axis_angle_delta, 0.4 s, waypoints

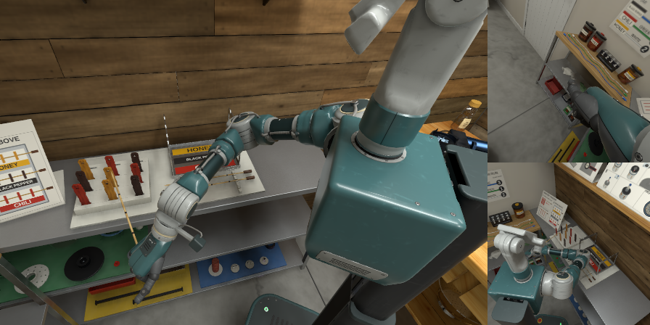R 411 173 101, -7 4 -100, 46 89 0, 0, tips 54 100 78, 23 47 56, 5 45 53, -12 42 47, -29 43 48. Base. Camera 146 370 760, 23 -71 -67, -93 -37 7

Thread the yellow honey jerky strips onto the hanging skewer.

position: -0.2 0.2 -0.6; rotation: 0.31 0.66 0.69 1.5; index: 0.0 0.2 -0.1; middle: 0.0 0.2 -0.1; ring: 0.0 0.1 -0.1; little: 0.0 0.1 0.0
base: 0.0 0.0 0.0
